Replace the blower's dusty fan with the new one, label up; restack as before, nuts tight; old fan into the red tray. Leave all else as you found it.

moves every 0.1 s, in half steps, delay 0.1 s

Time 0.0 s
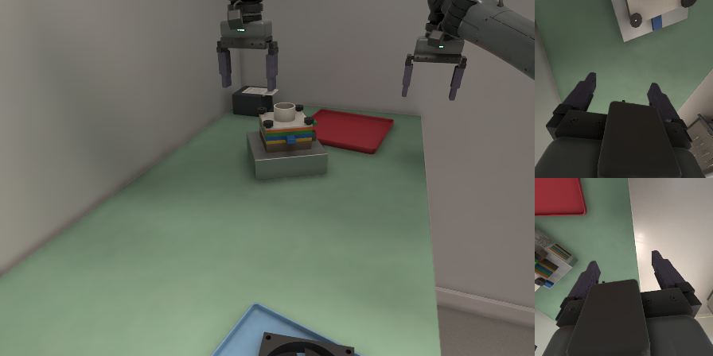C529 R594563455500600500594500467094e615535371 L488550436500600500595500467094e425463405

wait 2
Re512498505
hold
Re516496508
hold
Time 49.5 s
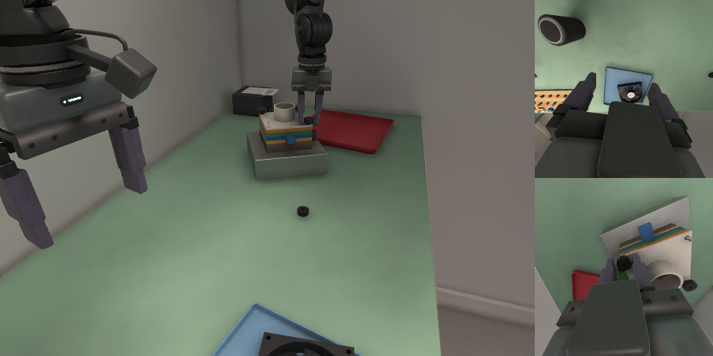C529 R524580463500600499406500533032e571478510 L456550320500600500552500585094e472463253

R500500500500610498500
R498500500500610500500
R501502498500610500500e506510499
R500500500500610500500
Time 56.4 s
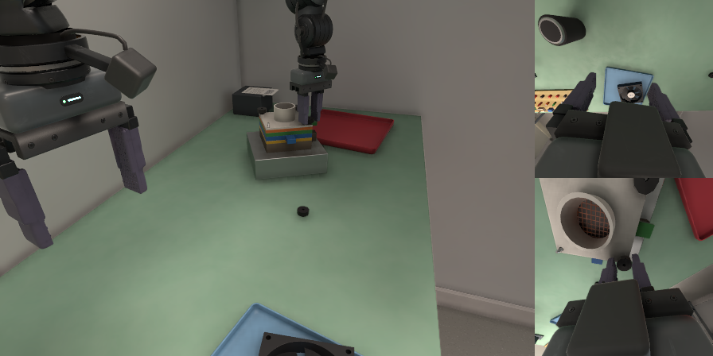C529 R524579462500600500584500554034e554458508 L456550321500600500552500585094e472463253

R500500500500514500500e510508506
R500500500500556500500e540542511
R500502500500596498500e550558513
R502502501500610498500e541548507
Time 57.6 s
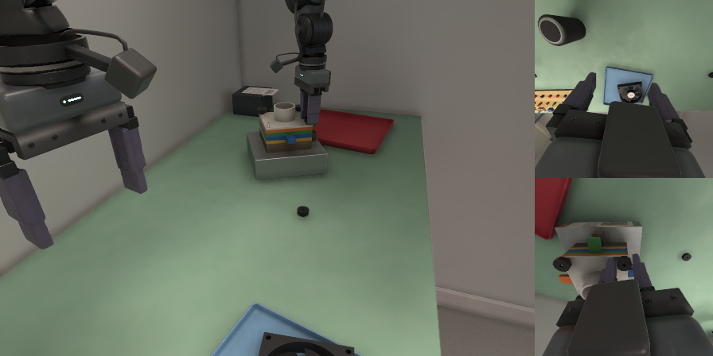C529 R524579463500600499513499401031e568473510 L456550320500600500552500585094e472463253

R500500500500612500500
R502500500502610500500
R502500500500610500500
R500500500500612500500e506508499
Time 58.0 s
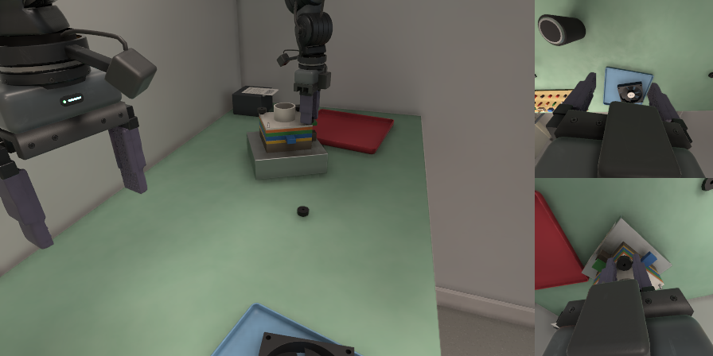C529 R524579463500600500434500425031e571477510 L456550320500600500552500585094e472463253

R500500500500612498500
R498500500500610500500e498500499
R500500500500610500500
R500500500500612500500
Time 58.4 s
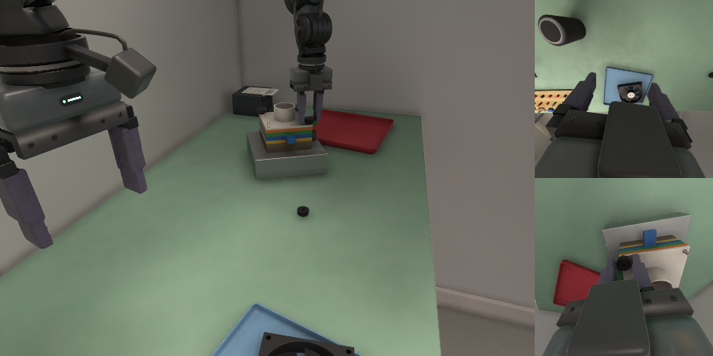C529 R524580463500600500400500500031e571478510 L456550321500600500552500585094e472463253

R500500500500612498500e504510499
R500500500500612498500
R500500500500598500500
R502500500500554500500
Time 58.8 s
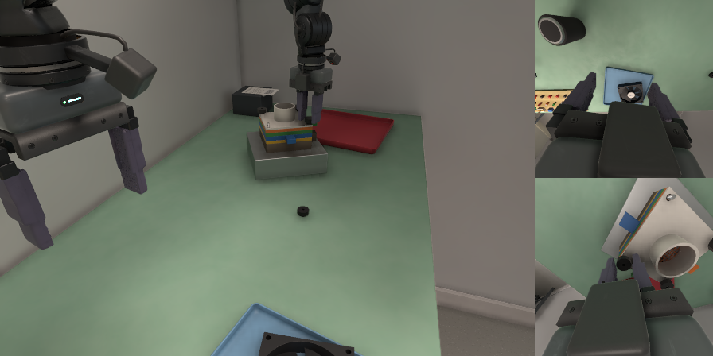C529 R524580463500600500434500575031e573480510 L456550321500600500552500585094e472463253

R500500500500516500500
hold
hold
hold
hold
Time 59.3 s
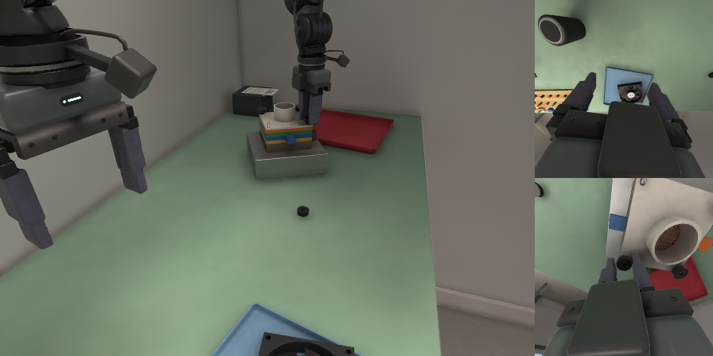C529 R524580463500600500446500584031e573481510 L456550321500600500552500585094e472463253

hold
R500502500
hold
hold
R500500500500500500489
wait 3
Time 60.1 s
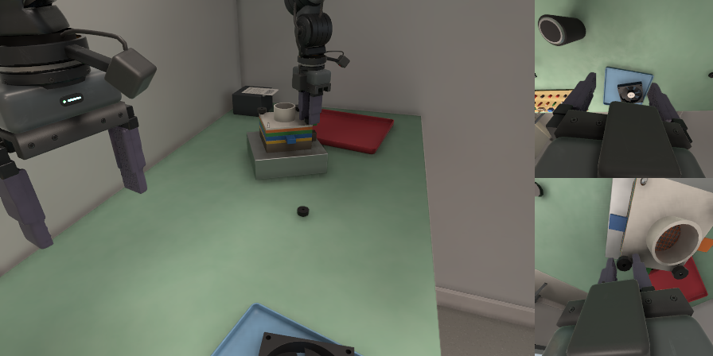C529 R524580463500600500446500584025e573481510 L456550321500600500552500585094e472463253

hold
R500500500500500500493
R500500500500498500500
R500500500500466500500
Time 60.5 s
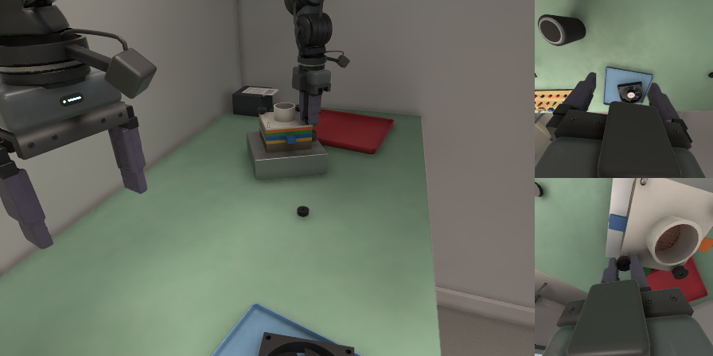C529 R524580463500600500446500584024e573481510 L456550321500600500552500585094e472463253

R500500500500420500500e492488502
R500500500500396500500
R500500500500390500500
R500500500500388500500e490488502
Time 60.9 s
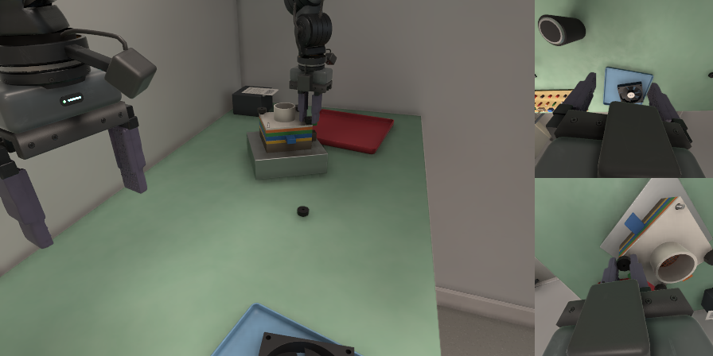C529 R524580463500600500404500528024e571479510 L456550321500600500552500585094e472463253

R500500500500388502500
R500498500500390502500
R500498500500388500500e492486502
R500498500500388500500
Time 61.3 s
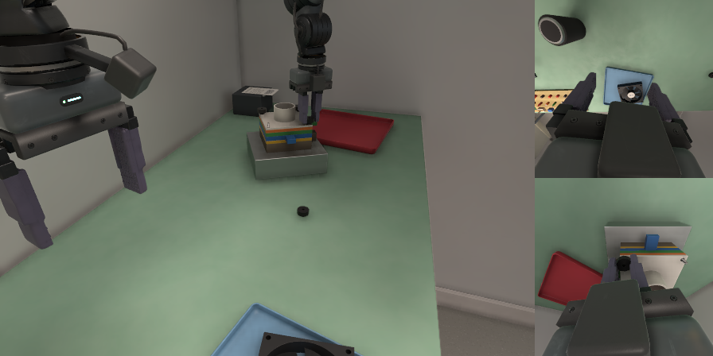C529 R524580463500600500416500445024e569476510 L456550321500600500552500585094e472463253

R500498500499390502500
R500498500498388500500e492484502
R500498500498388500500
R500498500498388500500
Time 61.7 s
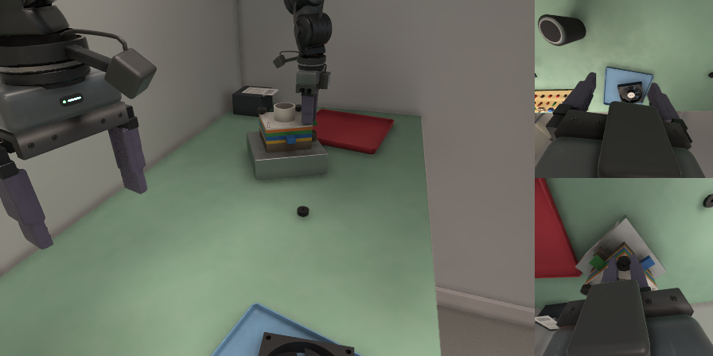C529 R524580463500600500486500401024e567473510 L456550320500600500552500585094e472463253

R500498500498388500500
R502498500498390500500e492482502
R500498500498388500500
R500498500498388500500
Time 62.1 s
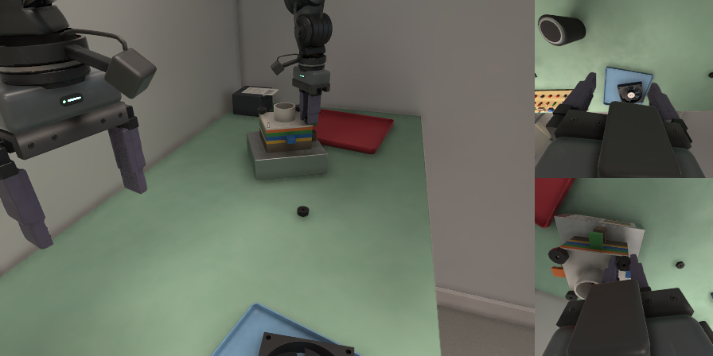C529 R524580463500600500566500425024e564470510 L456550320500600500552500585094e472463253

R500498500498390500500
R500498500498388500500e490480500
R500498500498390500500
R500498500498412500500
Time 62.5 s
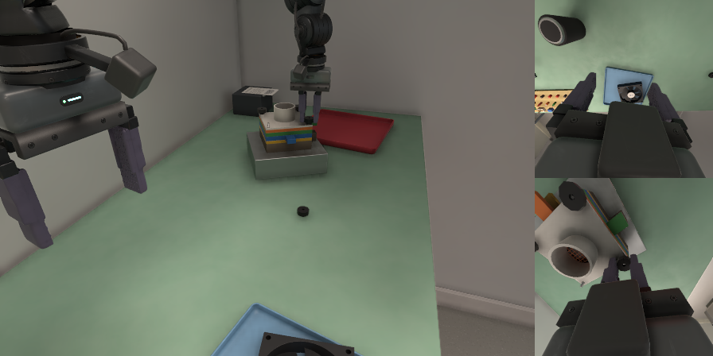C529 R524580463500600500600500500024e562467510 L456550321500600500552500585094e472463253

R500498500498442500500
R500498500500460500500
R500498500500466500500
R500498500498466500500
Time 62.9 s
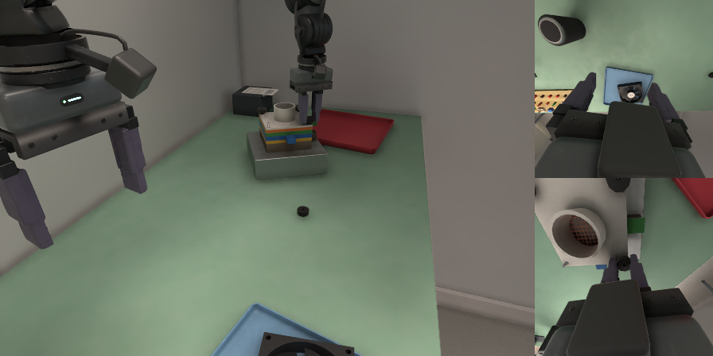C529 R524580463500600500592500539024e561466510 L456550320500600500552500585094e472463253

R500498498498464500500e478472495
R500498498500472500500e452450487
R500498500500486500500e466462488
hold
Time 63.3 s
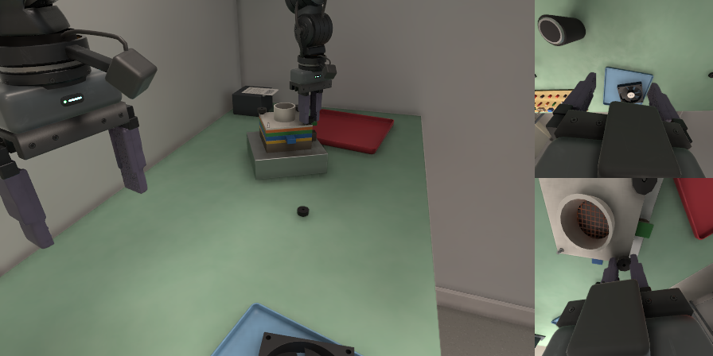C529 R524580463500600500584500554024e554459508 L456550321500600500552500585094e472463253

hold
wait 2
R500498500500500500510
R500498500500500500507
hold
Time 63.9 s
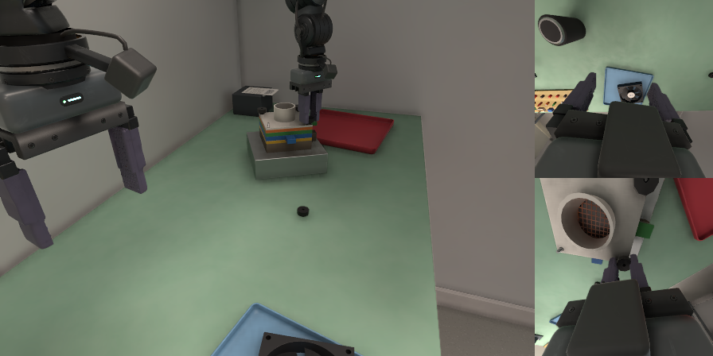C529 R524580463500600500584500554034e554459508 L456550320500600500552500585094e472463253

hold
R500500500500506500500
R500500498500544500500e533536510
R500500500500588500500e551552514
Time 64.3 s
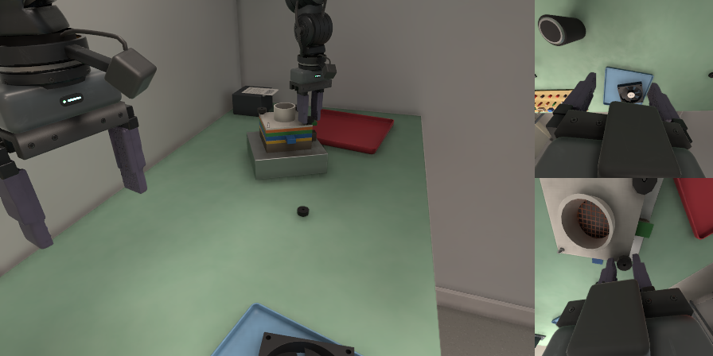C529 R524579462500600500591500542031e557462509 L456550321500600500552500585094e472463253

R502502501500610500500e547552509
R499500502500614500500
R502502500500614500500
R500500500500612500500
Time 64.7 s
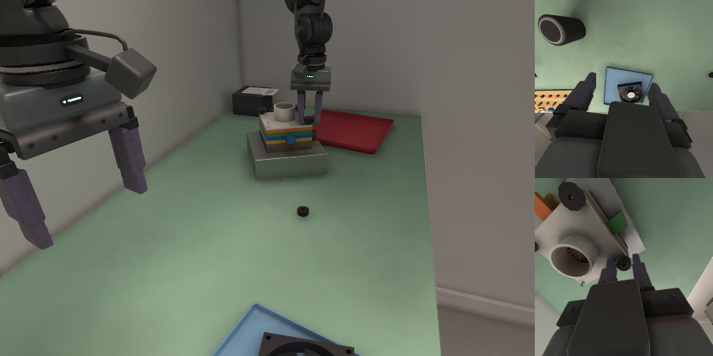C529 R524579463500600500591500458031e565470510 L456550321500600500552500585094e472463253

R500500500500612500500
R500500500500614500500
R500500500500614500500e508510500
R500500500500614500500
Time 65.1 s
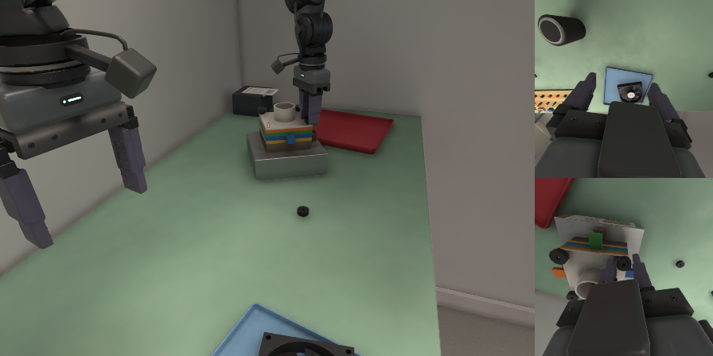C529 R524579462500600500527500404031e567473510 L456550320500600500552500585094e472463253

R498500500500612500500
R500500500500612500500
R500500500500614500500e506506501
R500500500500614500500
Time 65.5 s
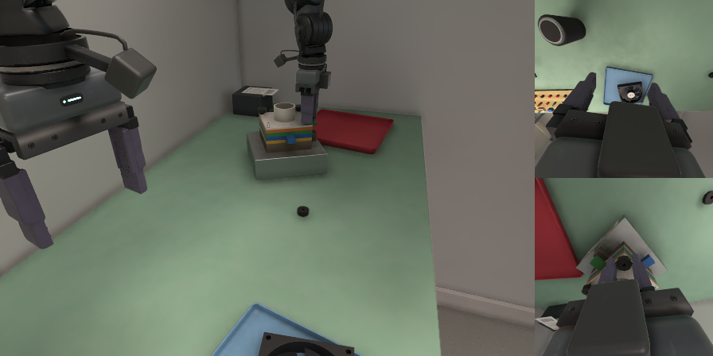C529 R524579463500600500443500418031e570476510 L456550320500600500552500585094e472463253

R500500500500614500500
R502500500500614498500e506510499
R500500500500612498500e500502500
R498500500500608500500
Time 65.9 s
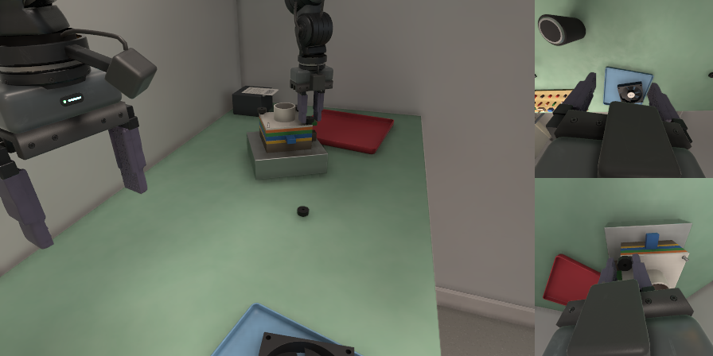C529 R524579463500600500400500500031e571478510 L456550321500600500552500585094e472463253

R500500498500570500500
R501500498500526500500
R498500500
hold
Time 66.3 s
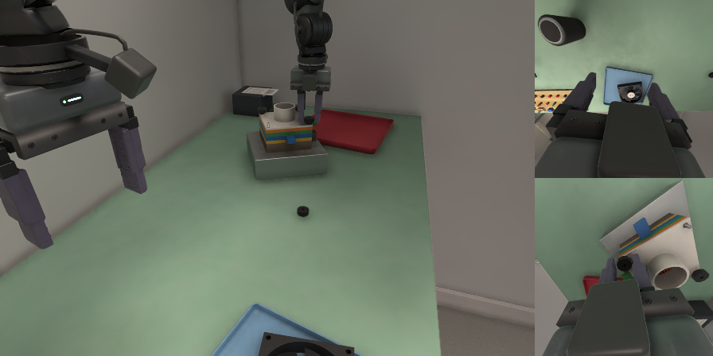C529 R524580463500600500402500522031e571479510 L456550321500600500552500585094e472463253

R500500500500498500469
hold
hold
hold
hold
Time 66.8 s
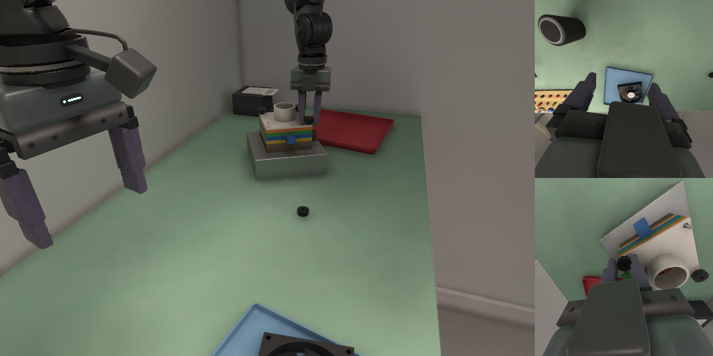C529 R524580463500600500402500521024e571479510 L456550321500600500552500585094e472463253

hold
R500500500500496500500
R500500500500458500500e492490502
R500500500500414500500
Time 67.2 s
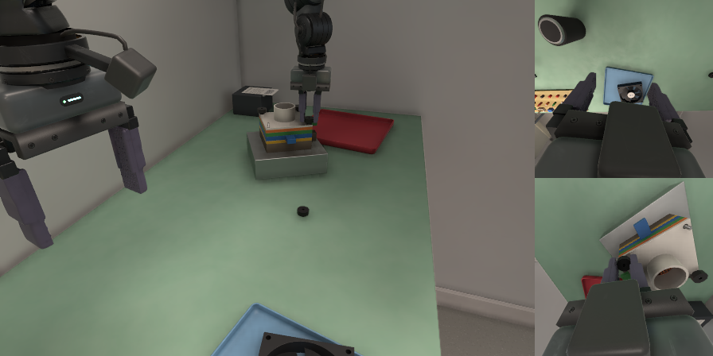C529 R524580463500600500400500508024e571478510 L456550320500600500552500585094e472463253

R500500500500394500500
R500500500500388500500
R500500500500388500500e492488502
R500500500500390500500
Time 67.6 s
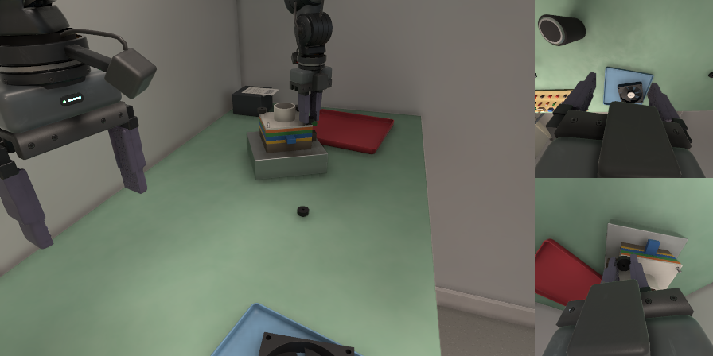C529 R524579463500600500435500424024e569476510 L456550321500600500552500585094e472463253

R500500500500390500500e490484502
R500500500500388500500
R500500500500388500500
R500500500500388500500
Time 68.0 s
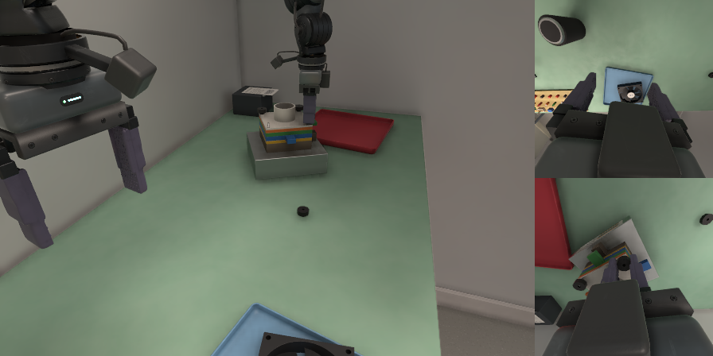C529 R524579463500600500515500401024e567473510 L456550321500600500552500585094e472463253

R500500500500390500500e488484501
R500500500498390500500
R500500500498388500500
R500500500498388500500e490482500
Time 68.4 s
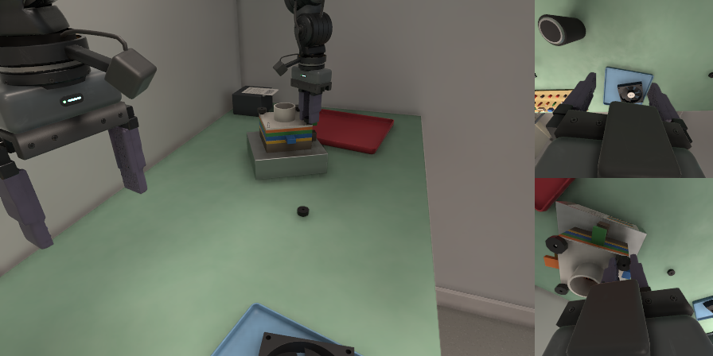C529 R524579463500600500578500438024e564470510 L456550320500600500552500585094e472463253

R500500500498390500500
R500498500498388500500
R500498500498388500500
R500498500498394500500
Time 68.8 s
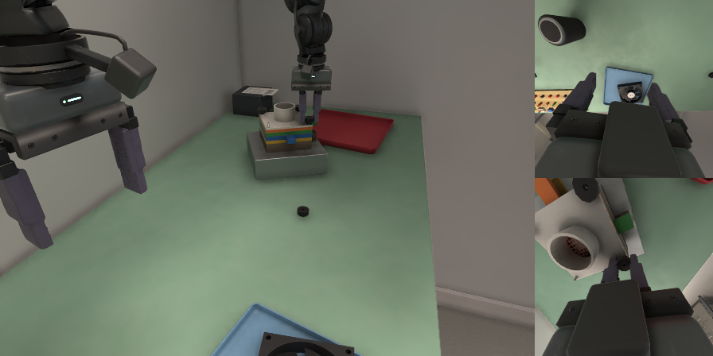C529 R524579463500600500598500518024e562467510 L456550320500600500552500585094e472463253

R500496500498432500500
R500494500
R500496500500496500500
hold
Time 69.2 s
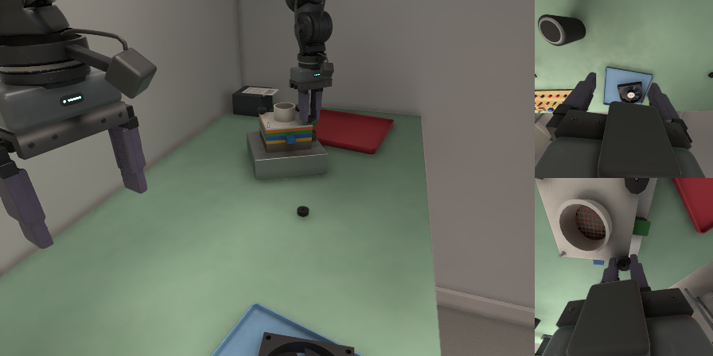C529 R524579463500600499588500547024e562465510 L456550321500600500552500585094e472463253

hold
hold
R500484500e500488500
R501470496500508500500e500478502
R498472474500542500500
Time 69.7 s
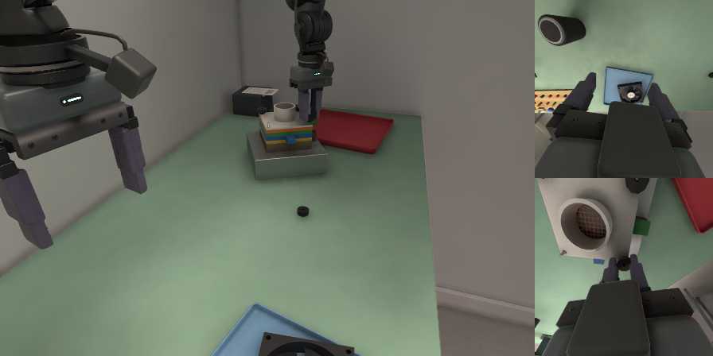C529 R524575462500600500589500545024e562463510 L456550321500600500552500585094e472463253

R498482447500576500500
R496498431500596500500e463544484
R495512429500604500500e456556478
R495526429500606500500
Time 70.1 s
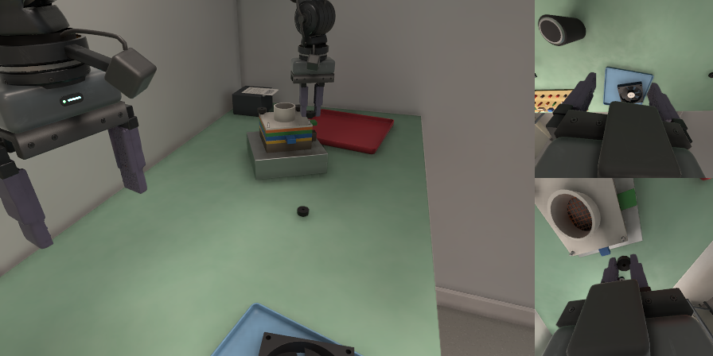C529 R524574451500600500599500489024e554470507 L456550321500600500552500585094e472463253

R495538435500606500500
R496548439500606500500
R497554445500606500500
R497558451500608500500
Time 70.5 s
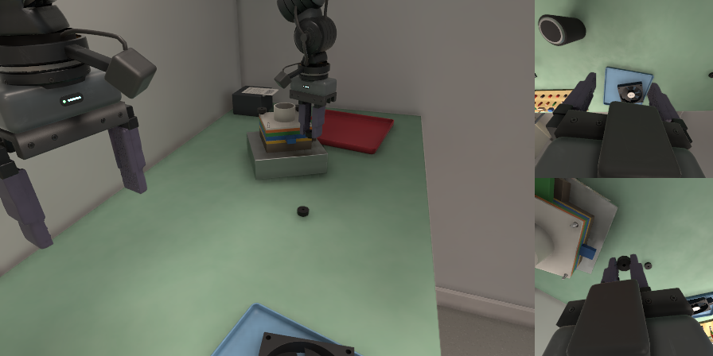C529 R523584435500600500552500414024e544485499 L456550320500600500552500585094e472463253

R496560456500606500500
R498564457500606500500
R498564459500606500500e506564466
R498564466500602502500e513560468
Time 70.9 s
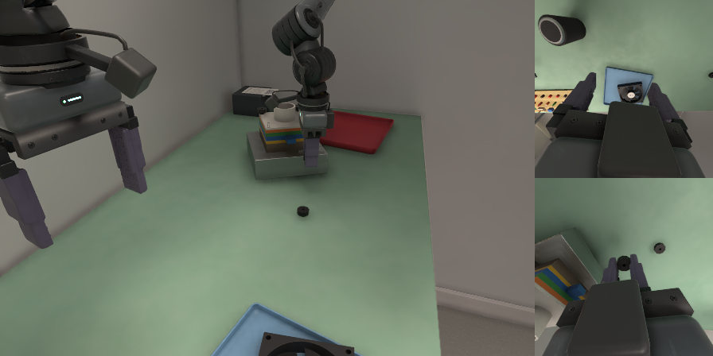C529 R522597426501600500483500402024e544500490 L456550321500600500552500585094e472463253

R496562474500596502500e520556471
R500552484500576500500
R500538492500552500500
R500526498500528500500
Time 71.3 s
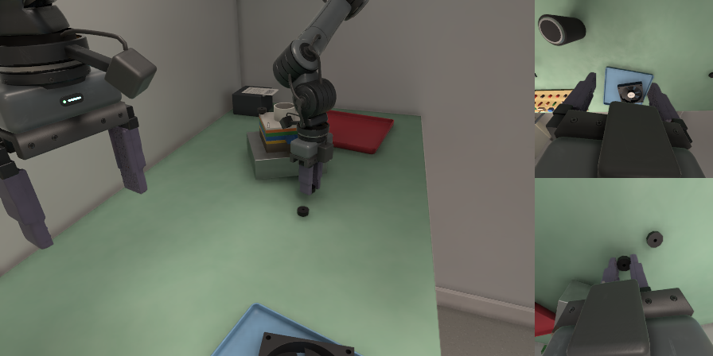C529 R522609421500600500427500432024e548510485 L456550320500600500552500585094e472463253

R500518498
R500508500
R500502500
hold
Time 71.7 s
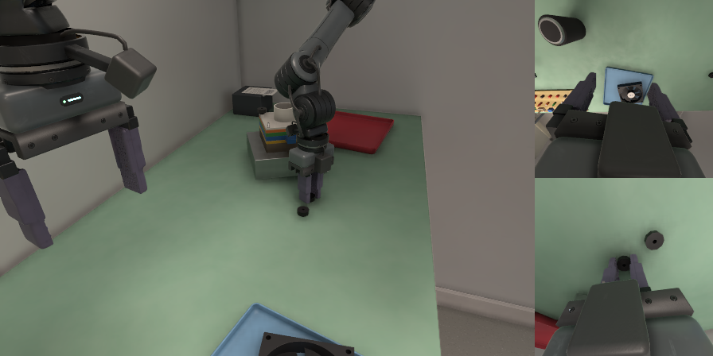C529 R522613421500600500421500438024e549511484 L456550320500600500552500585094e472463253

hold
R500500500500500500512
hold
hold
hold
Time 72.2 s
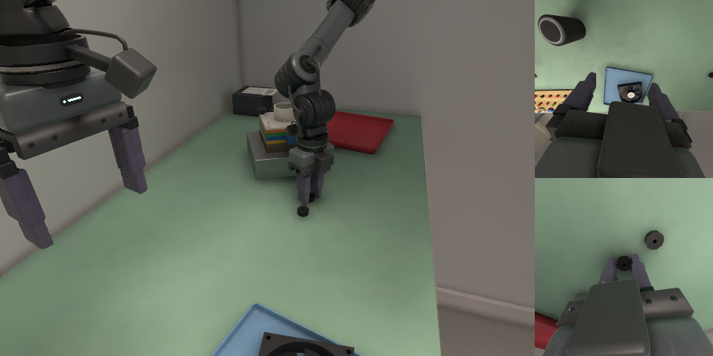C529 R522613421500600500422500438036e549511484 L456550321500600500552500585094e472463253

hold
hold
R500484500
R499468502500506500500
R499448515500536500500
